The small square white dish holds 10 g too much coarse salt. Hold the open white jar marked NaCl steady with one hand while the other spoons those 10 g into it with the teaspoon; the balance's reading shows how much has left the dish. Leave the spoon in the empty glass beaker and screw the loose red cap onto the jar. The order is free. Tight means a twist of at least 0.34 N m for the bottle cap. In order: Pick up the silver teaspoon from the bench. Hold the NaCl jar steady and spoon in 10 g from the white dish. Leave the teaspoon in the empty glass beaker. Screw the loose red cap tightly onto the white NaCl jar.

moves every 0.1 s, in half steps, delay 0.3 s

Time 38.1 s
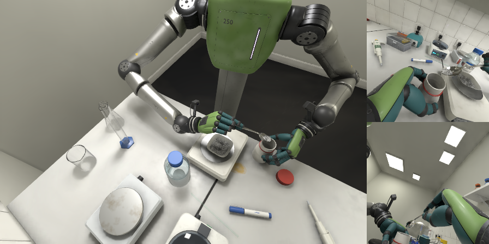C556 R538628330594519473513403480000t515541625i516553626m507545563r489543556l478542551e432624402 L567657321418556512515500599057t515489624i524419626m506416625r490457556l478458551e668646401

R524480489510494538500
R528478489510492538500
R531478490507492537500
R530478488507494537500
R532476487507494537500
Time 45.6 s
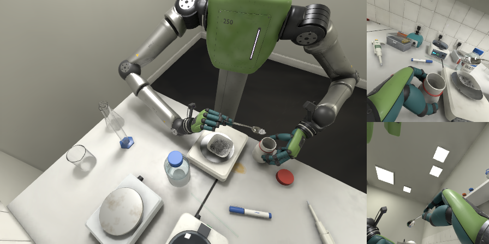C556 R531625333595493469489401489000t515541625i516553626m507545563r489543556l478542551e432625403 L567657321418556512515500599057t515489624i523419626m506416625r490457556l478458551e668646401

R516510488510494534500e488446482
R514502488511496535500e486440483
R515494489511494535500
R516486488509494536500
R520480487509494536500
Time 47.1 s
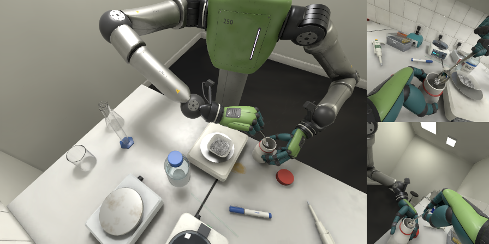C556 R551621325564577492573437475000t515541624i516553625m507545563r489543556l478542551e443568381 L567657321418556512515500599057t515489624i523419626m506416625r490457556l478458551e668646401

R498480501
R488472502499502498500
R472466504499504494500 Lt501487499
R446474510498510492500
R421488514499516489500e431514557
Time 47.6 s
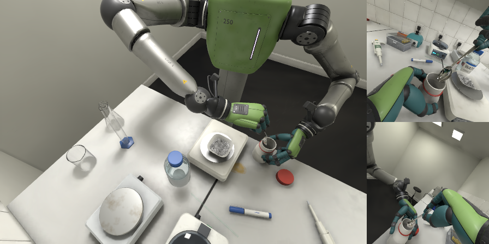C556 R552617324558581493577442474000t515541624i516553625m507545563r489543556l478542551e448557381 L567657321418556512515500599057t515489624i523419626m506416625r490457556l478458551e668646401

R404502522499520489500
R399512524498520492500
R400520531499518494500
R403526536499518494500
R409530537499516494500
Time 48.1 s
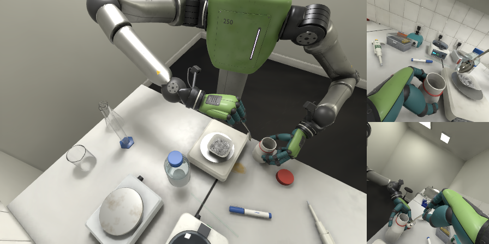C556 R533613328563576483568436465000t515541624i516553625m507545563r489543556l478542551e433559394 L567657321418556512515500599057t516489624i523419626m506416625r490457556l478458551e668646401

R417530535500514496500
R439522527498510497500
R460516518499508498500
R482508508
hold
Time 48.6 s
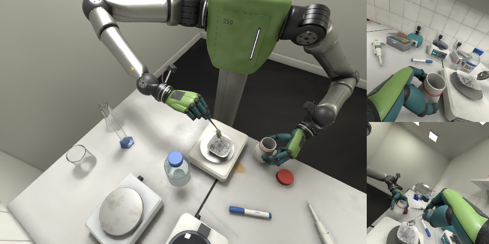C556 R509620337563572472559432456000t515541624i516553625m507545563r489543556l478542551e417569417 L567657321418556512515500599057t516489624i523419626m506416625r490457556l478458551e668646401

hold
R501508502501502502500
R502518503503504501500
R505528504503504501500
R506534503503504501500
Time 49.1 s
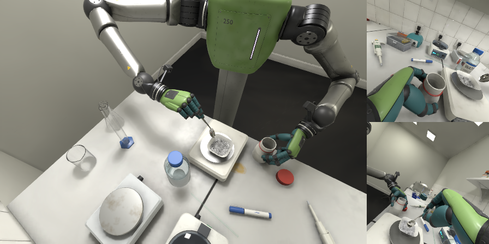C556 R505622338563572470557431455000t515541624i516553625m507545563r489543556l478542551e415572423 L567657321418556512515500599057t516489624i523419626m506416625r490457556l478458551e668646401

R505532502502504499500
R504528500499502494500
R507524496494500490500
R506522494492500486500
R505520493490500483500
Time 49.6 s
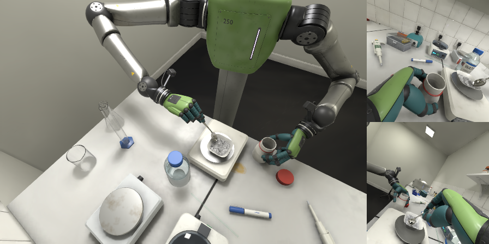C556 R507629339562572470555432452000t515541624i516553625m507545563r489543556l478542551e414577423 L567657321418556512515500599057t516489624i523419626m506416625r490457556l478458551e668646401

R505518493491500480500e503548494
R505520493490500478500e506548490
R506520494488500479500
R504522495488500479500
R501520497490500478500
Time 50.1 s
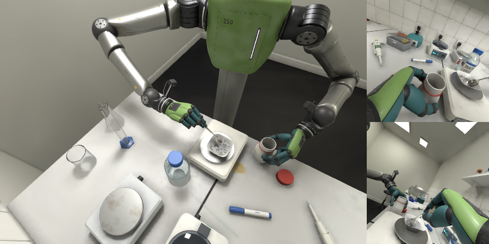C556 R508634337572559465544421457000t515541624i516553625m507545563r489543556l478542551e414591422 L567657321418556512515500599057t516489624i523419626m506416625r490457556l478458551e668646401

R497520502490500478500
R493518504491500480500
R491518505489500481500
R491516505489500481500t502511497
R490508506491500480500
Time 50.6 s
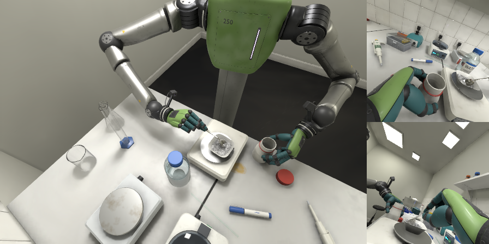C556 R509639336582540459527410466000t515541624i516553625m507545563r489543556l478542551e416603420 L567657321418556512515500599057t516489624i523419626m506416625r490457556l478458551e668646401

R487498505492500482500
R482486505490498483500
R479476503490498483500
R479470503491498480500
R479466503491498480500e503500496
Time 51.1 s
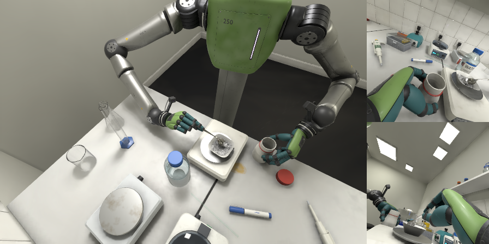C556 R506640337588521457511404474000t515541625i516553625m507545563r489543556l478542551e418611419 L567657321418556512515500599057t516489624i523419626m506416625r490457556l478458551e668646401

R479462500490496478500
R485460497490496478500
R490470499492498482500
R495478498495500487500
R498488501
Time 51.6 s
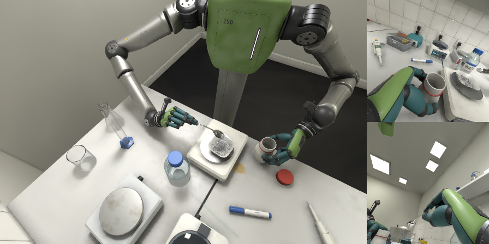C556 R500630338591500458493402484000t515541625i516553625m507545563r489543556l478542551e418612419 L567657321418556512515500599057t516489624i523419626m506416625r490457556l478458551e668646401

R501496502499500498500
R500500500
hold
hold
hold
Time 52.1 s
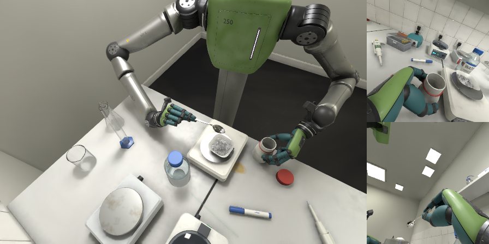C556 R499625338591492458485402487000t515541625i516553625m507545563r489543556l478542551e419614419 L567657321418556512515500599057t516489624i523419626m506416625r490457556l478458551e668646401

hold
R511498499499498498500
R525496495498496497500
R543494492495496496500
R558490488495496496500
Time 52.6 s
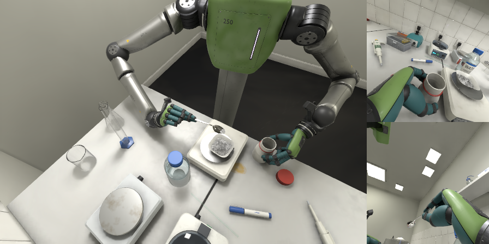C556 R499625338591492458485402487000t515541625i516553625m507545563r489543556l478542551e419614419 L567657321418556512515500599057t516489624i523419626m506416625r490457556l478458551e668646401

R568490487497494495500e527516455
R571492488497494495500e531514453
R569496489497494499500
R568500490499494503500
R566504491501494506500
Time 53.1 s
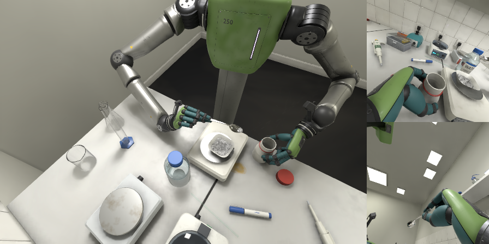C556 R513623335592487463481402489000t515541625i516553625m507545563r489543556l478542551e424618410 L567657321418556512515500599057t516489624i523419626m506416625r490457556l478458551e668646401

R564506492502496508500
R555508492504496511500
R546512492507496517500e511486475
R532516491508496523500 Lt499487499m500506500
R524518489509494529500
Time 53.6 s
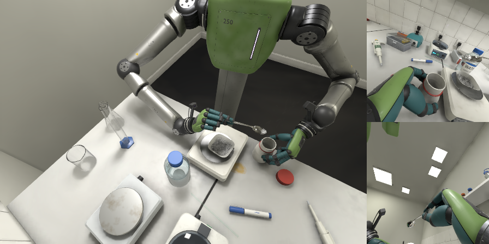C556 R531624333594491468486402488000t516541625i516553625m507545563r489543556l478542551e432622400 L567657321418556512515500599057t516489624i523419626m506416625r490457556l478458551e668646401

R516514488510494534500
R515506489509494536500
R515496489509494536500
R516488488509494536500
R518482488509494536500
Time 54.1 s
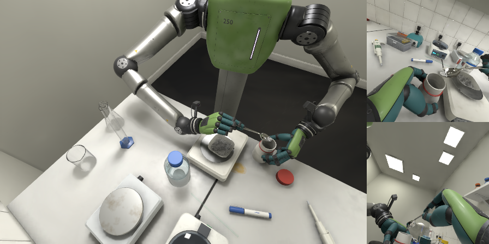C556 R539629330595517473512403480000t516541625i516553625m507545563r489543556l478542551e432615395 L567657321418556512515500599057t515489624i523419626m506416626r490457556l478458551e668646401

R521478488509494536500e509406472
R525476488507494537500e517400470
R528474489507494537500
R531474490507494537500
R529476491507494537500
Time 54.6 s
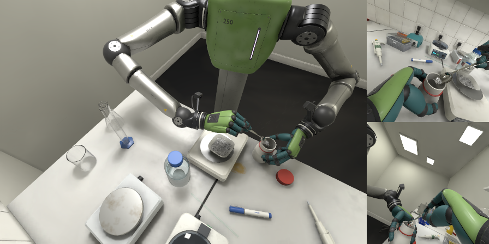C556 R544626328585550482545414474000t516541625i516553625m507545563r489543556l478542551e432595389 L567657321418556512515500599057t515489624i524419626m506416626r490457556l478458551e668646401

R526478490507494533500
R522482490504496528500
R513490495503498517500
R508492498500498509500
R502486499
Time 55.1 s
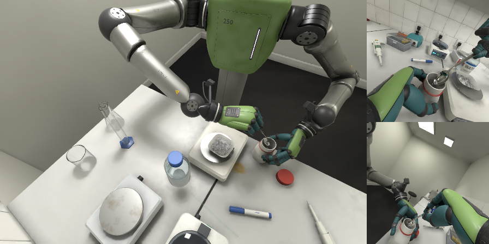C556 R551622325565575490571435472000t516541625i516553625m507545563r489543556l478542551e443566381 L567657321418556512515500599057t515489624i524419626m506416626r490457556l478458551e668646401

R499478498500500500500
R485470502500504496500
R468466504499508494500
R440476511498514492500
R417490516499520489500 Lt501487499
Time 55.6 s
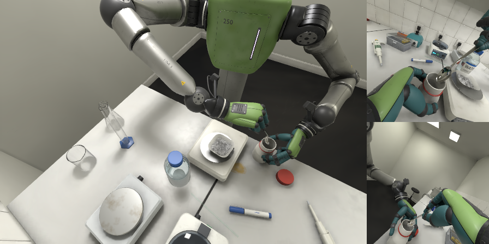C556 R552617325560579491575440473000t516541625i516553625m507545563r489543556l478542551e448557381 L567657321418556512515500599057t515489624i524419626m506416626r490457556l478458551e668646401

R401502519499522489500
R398512518498522492500e424534581
R398522518499522494500e434534583
R396528519499520494500e443536582
R403530515497518495500t501512496e453532576
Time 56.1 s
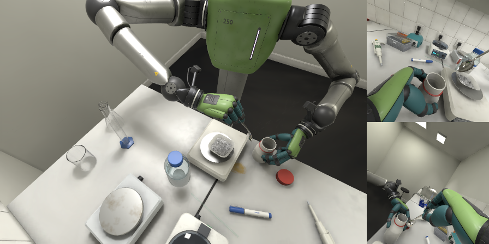C556 R532614328564574480564434462000t516541625i516553625m507545563r489543556l478542551e431561396 L567657321418556512515500599057t515489624i524419626m506416626r490457556l478458551e668646401

R411528513498516497500
R433522512501512497500
R457514508499508498500
R479508503
R493502499500502500500
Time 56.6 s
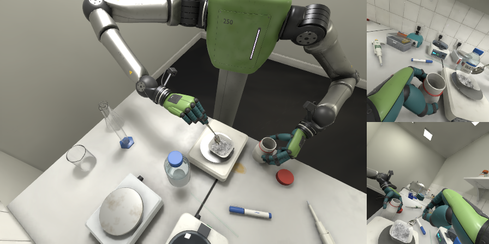C556 R507620332563570467553430453000t515541625i516553625m507545563r489543556l478542551e417570417 L567657321418556512515500599057t515489624i524419626m506416626r490457556l478458551e668646401

hold
hold
R504508503501500502500
R507518508502502503500
R509528509503502505500
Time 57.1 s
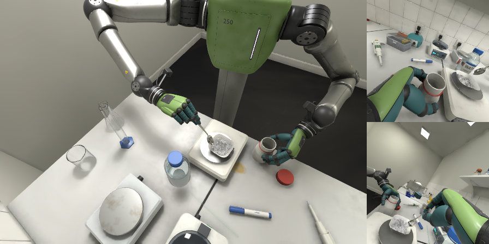C556 R502622332562570465551429452000t515541625i516553625m507545563r489543556l478542551e415572422 L567657321418556512515500599057t515489624i524419626m506416626r490457556l478458551e668646401

R508532507503502505500
R508532502500502500500
R504528500496502493500
R503526496493500488500
R503522494490500483500
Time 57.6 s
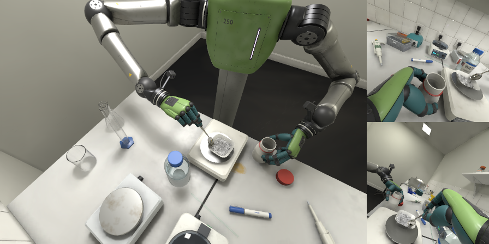C556 R504628334560572465553432450000t515541625i516553625m507545563r489543556l478542551e415575421 L567657321418556512515500599057t515489624i524419626m506416626r490457556l478458551e668646401

R505522493488500479500
R503524494487500477500
R502524495487500477500
R500522496487500477500
R499522498487500477500e509542488
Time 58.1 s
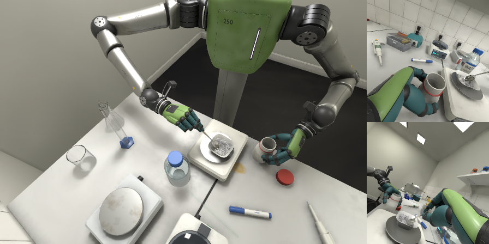C556 R506634332569560460542421455000t515541625i516553625m507545563r489543556l478542551e414588420 L567657321418556512515500599057t515489624i524419626m506416626r490457556l478458551e668646401

R497520502487500477500e509538488
R493520504488500479500
R491518505488500479500
R491514508489500481500
R489506509489500481500
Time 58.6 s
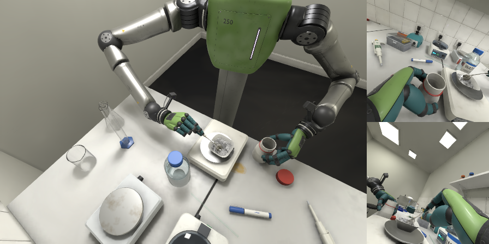C556 R505639332579539453524409466000t515541625i516553625m507545563r489543556l478542551e416601418 L567657321418556512515500599057t515489624i524419626m506416626r490457556l478458551e668646401

R487490510489500481500
R486478512489498481500
R485470513489498481500
R486464512488496479500
R488458511487496477500
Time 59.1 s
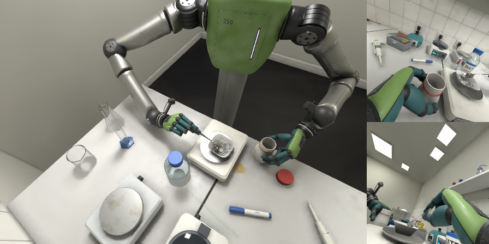C556 R502638334585519450507403475000t515541625i516553625m507545563r489543556l478542551e418609417 L567657321418556512515500599057t515489624i524419626m506416626r490457556l478458551e668646401

R490458510487496477500e503504496
R492466507489498481500e503502494
R497476504492498486500
R498488501
R500496500
